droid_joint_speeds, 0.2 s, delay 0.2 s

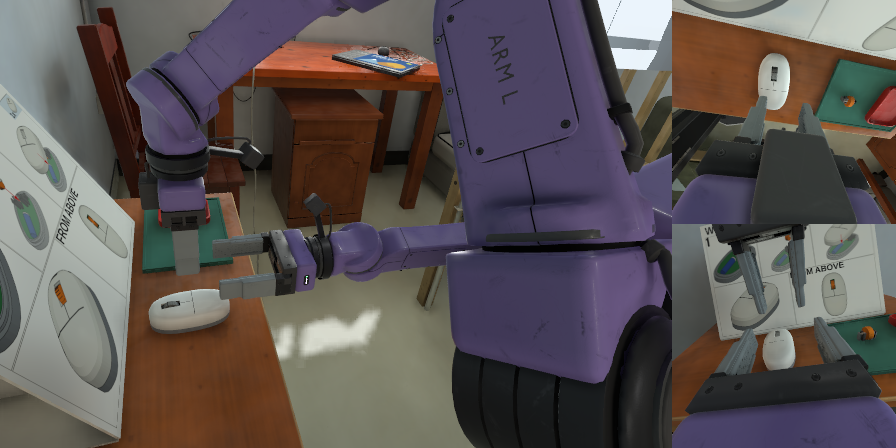R joints 46 7 105 82 121 2 -76, 489 252 836, 32 95 0, 95 -32 0, 80. L joints 147 -11 -16 102 39 -58 63, 505 298 870, 0 1 -100, 95 -32 0, 47. Torso joints 636. Base. Camera 45 455 1235, 62 -57 -54, -61 -79 12

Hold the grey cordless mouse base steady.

[0.00, 0.00, 0.00, 0.00, 0.00, 0.00, 0.00, 0.15, 0.00, 0.00, 0.00, -0.01, 0.00, -0.01, 0.00, 0.10, 0.000, 0.000, 0.000, 0.00]
